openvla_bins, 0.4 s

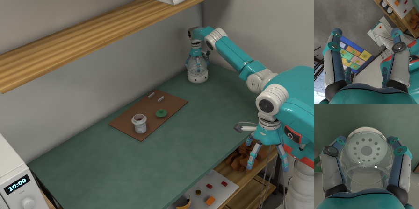R 245 -243 2005, 13 79 59, -99 13 4, 113, tips 0 -64 124, 63 0 124, 0 62 123, -63 0 123. L 340 157 1020, 12 80 59, -56 -44 70, 126, tips 0 73 123, 73 0 123, 0 -73 123, -73 0 123. Base. Camera 1109, -12 -80 -59

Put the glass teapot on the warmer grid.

128 128 128 128 128 128 255 128 121 128 134 128 128 128 136 128 121 128 128 128 128 128 128 128 128 255 128 128 128 128 128 128 128 128 128 128 128 128 128 128 128
